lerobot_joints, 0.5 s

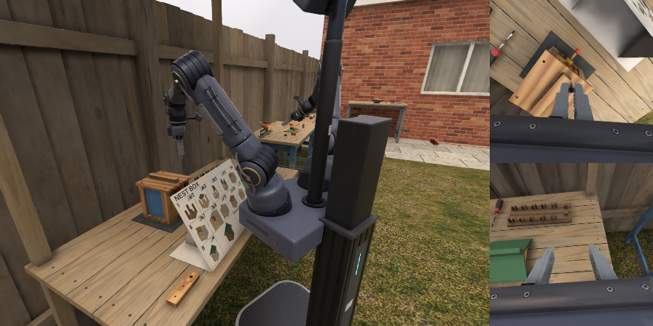R joints 1 19 -48 93 61 57 75, 516 -432 368, 70 33 -64, 43 -90 0, 50. L joints 21 22 25 91 -31 73 76, 469 286 332, -1 0 -100, -89 45 1, 7. Torso joints 582. Base. Camera -451 668 641, 73 -59 -35, -62 -78 0
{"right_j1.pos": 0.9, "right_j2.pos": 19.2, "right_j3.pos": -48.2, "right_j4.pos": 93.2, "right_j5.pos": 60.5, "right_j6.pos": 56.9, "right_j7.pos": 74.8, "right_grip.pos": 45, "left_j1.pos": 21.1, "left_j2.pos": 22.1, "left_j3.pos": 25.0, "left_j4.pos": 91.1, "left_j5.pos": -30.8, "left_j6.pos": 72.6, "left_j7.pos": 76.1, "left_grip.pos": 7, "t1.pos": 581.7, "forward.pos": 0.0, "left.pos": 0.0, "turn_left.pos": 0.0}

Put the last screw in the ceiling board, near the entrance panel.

{"right_j1.pos": 0.9, "right_j2.pos": 19.2, "right_j3.pos": -48.2, "right_j4.pos": 93.2, "right_j5.pos": 60.5, "right_j6.pos": 57.0, "right_j7.pos": 74.8, "right_grip.pos": 45, "left_j1.pos": 17.3, "left_j2.pos": 37.6, "left_j3.pos": 23.2, "left_j4.pos": 85.8, "left_j5.pos": -37.9, "left_j6.pos": 64.9, "left_j7.pos": 83.9, "left_grip.pos": 0, "t1.pos": 581.7, "forward.pos": 0.0, "left.pos": -0.1, "turn_left.pos": 0.0}
